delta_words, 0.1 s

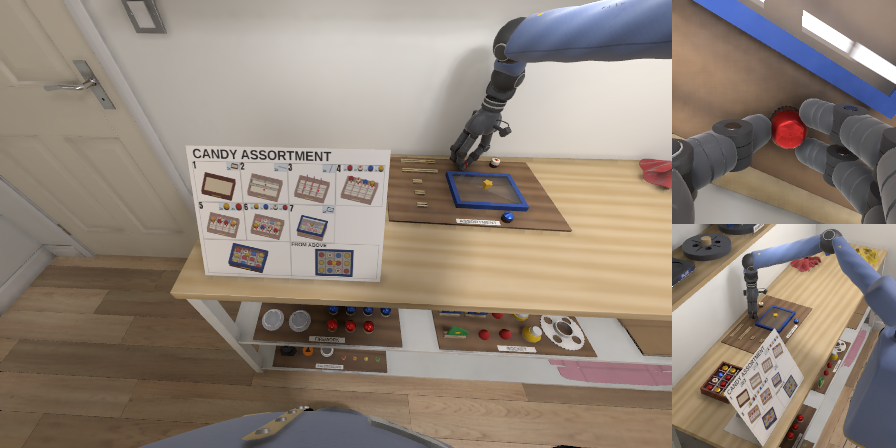R 438 520 750, -8 100 -3, -92 -8 -37, 17, tips 0 -20 177, 15 20 178, -15 20 178. Base. Camera 555, 0 75 67, 100 0 0

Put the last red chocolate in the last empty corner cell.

R up 13 tipaway 0 close 15t500507498i500493498m500496499 B500500500
